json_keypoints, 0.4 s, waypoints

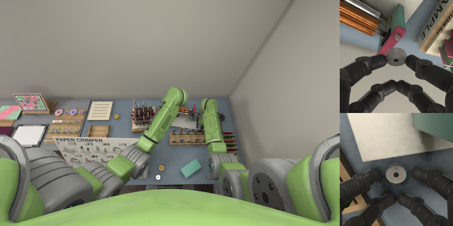R 463 -221 16, -2 -7 -100, 96 -29 0, 36, tips 18 -26 147, 18 25 146, -18 8 147, -18 -8 147. L 548 11 170, 44 17 -88, -37 93 -1, 21, tips 18 18 147, 18 -19 147, -18 -5 147, -18 7 146. Base. Head 0 62. Camera 97 -1 892, 47 0 -88, 0 -100 0
{"right": {"points": [465.7, -212.7, 136.0, 436.7, -212.7, 16.3, 490.0, -229.0, 16.4], "thumb": [18.1, -26.3, 146.8], "index": [18.4, 25.5, 146.4], "middle": [-18.4, 7.9, 146.7], "ring": [-18.4, -7.9, 146.7]}, "left": {"points": [496.0, -9.5, 276.3, 540.8, 29.7, 170.2, 556.0, -8.2, 170.4], "thumb": [18.3, 17.8, 146.8], "index": [18.4, -19.2, 146.5], "middle": [-18.4, -5.4, 146.7], "ring": [-18.4, 6.8, 146.2]}, "base": [0.0, 0.0, 0.000], "head": [0.000, 1.081]}

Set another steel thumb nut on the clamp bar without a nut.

{"right": {"points": [466.9, -212.9, 135.9, 444.1, -215.3, 16.4, 482.6, -227.0, 16.1], "thumb": [18.1, -16.7, 146.3], "index": [18.4, 17.9, 146.4], "middle": [-18.4, 4.5, 146.7], "ring": [-18.4, -4.4, 146.7]}, "left": {"points": [496.2, -9.6, 276.3, 544.0, 22.3, 170.2, 553.3, -0.9, 170.4], "thumb": [18.3, 12.4, 145.2], "index": [18.4, -11.4, 144.3], "middle": [-18.4, 1.6, 143.6], "ring": [-18.4, 1.2, 143.9]}, "base": [-0.1, -0.1, 0.000], "head": [0.003, 1.079]}
